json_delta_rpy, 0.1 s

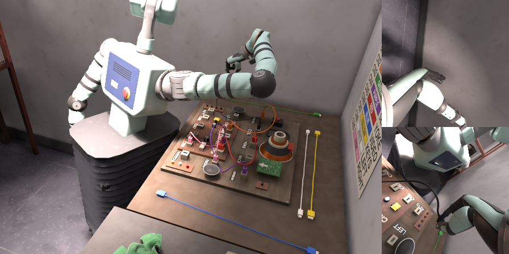R 389 -226 1026, 13 5 -99, -43 90 -1, 3, tips 13 29 104, 14 51 106, 5 38 53. L 53 303 536, 94 1 34, -27 -61 75, 81, tips 13 10 103, 18 -89 104, 3 -90 105. Base. Camera -593 -1050 1613, 56 61 -56, 76 -65 4

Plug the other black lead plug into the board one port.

{"right": {"position": {"x": -16.2, "y": -15.7, "z": -3.2}, "rotation": {"roll": -2.3, "pitch": 4.7, "yaw": 0.5}, "grip": 0.00}}
